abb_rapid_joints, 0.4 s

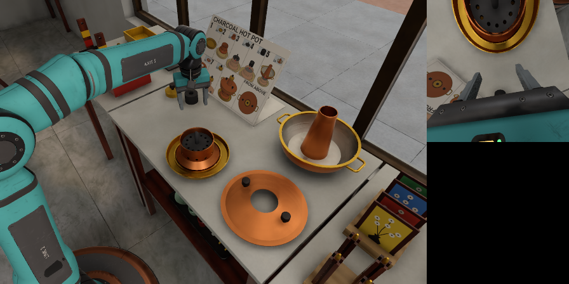R joints -9 5 97 0 78 -51, 694 99 935, 0 0 -100, -86 50 0, 75. Camera 176 -476 1545, 51 47 -72, 68 -74 -1
MoveAbsJ [-8.9,4.5,97.3,-0.2,78.0,-50.7], vmax, fine, tool0;
g_MoveTo 74.7;

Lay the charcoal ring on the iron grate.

MoveAbsJ [-14.4,12.7,89.1,0.0,77.8,-45.3], vmax, fine, tool0;
g_MoveTo 84.0;
